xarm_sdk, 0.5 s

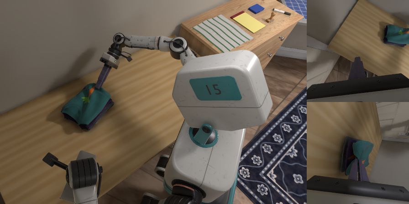R 613 -183 91, 7 80 -60, 5 60 80, 4. L 400 290 251, 33 -9 -94, 15 -98 15, 0. Base. Camera 151 427 1027, 15 -56 -81, -91 -39 10
right.set_servo_cartesian([613.5, -183.4, 91.1, 126.9, 0.0, 174.7])
right.set_gripper_position(27)
left.set_servo_cartesian([399.9, 290.4, 250.9, 171.2, -18.1, 11.8])
left.set_gripper_position(0)
base.move(0.0, 0.0, 0.0)

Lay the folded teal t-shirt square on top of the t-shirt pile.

right.set_servo_cartesian([606.1, -184.6, 87.3, 126.9, 0.0, 175.2])
right.set_gripper_position(0)
left.set_gripper_position(2)
base.move(0.1, 0.0, 0.0)
